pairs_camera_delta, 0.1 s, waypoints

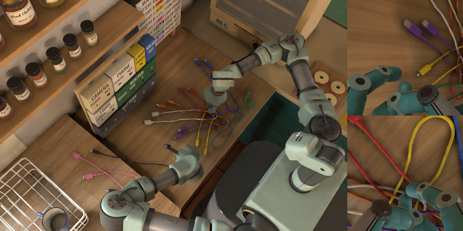R 158 -41 1483, -12 41 91, 90 44 -8, 15, tips 0 28 100, 9 5 147, -8 5 147. L 51 144 1353, -1 -14 99, 4 -99 -14, 21, tips 0 -28 102, 11 -7 147, -12 -7 146. Base. Camera 1333, 2 -45 -89

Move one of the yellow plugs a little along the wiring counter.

R: position x=+0 y=+0 z=+1 grip=+1 thumb thumb_x=+0 thumb_y=+0 thumb_z=+0 index index_x=+0 index_y=+0 index_z=+0 middle middle_x=+0 middle_y=+0 middle_z=+0 | L: position x=+61 y=+20 z=+1 rotation rx=-1.4 ry=+5.2 rz=+10.0 grip=-1 thumb thumb_x=+0 thumb_y=+1 thumb_z=-2 index index_x=+0 index_y=+0 index_z=+0 middle middle_x=+0 middle_y=-1 middle_z=-1 | base forward=+1 left=-1 turn_left=-0.1
